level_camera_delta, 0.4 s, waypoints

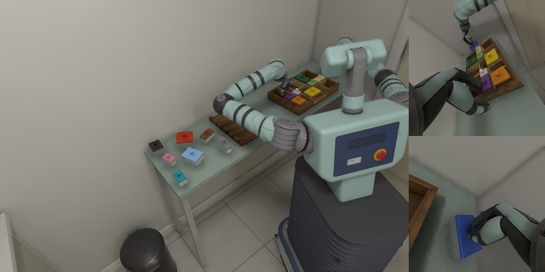R 627 911 1487, 0 100 0, -8 0 100, 7, tips 13 30 104, 20 49 105, 5 49 104. L 299 836 1174, 0 100 0, -57 0 -82, 36, tips 12 -15 104, 20 -64 105, 6 -64 106. Base. Camera 978, -9 68 73, 99 13 0

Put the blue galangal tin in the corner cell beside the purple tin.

R500497500500500501493t501508498i499494498m500496498 L463495477500500500499t500500500i500500500 B500500500
